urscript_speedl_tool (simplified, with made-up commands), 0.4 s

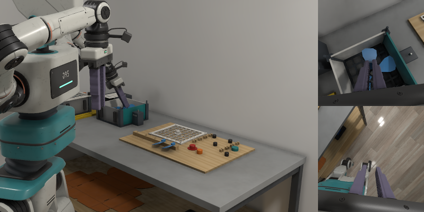R -169 331 1178, 0 100 0, -23 0 -97, 26. L -160 594 2104, 39 90 19, 47 -2 -88, 9. Base. Camera 1521, 0 27 96, 100 -2 0

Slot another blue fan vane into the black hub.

right: speedl(in_tool([0.000, 0.000, 0.000, 0.00, 0.00, 0.00]), a=5)
right: rq_move(203)
left: speedl(in_tool([-0.001, -0.001, -0.001, -0.01, 0.00, 0.02]), a=5)
left: rq_move(208)
set_base([0.000, 0.000, 0.000])
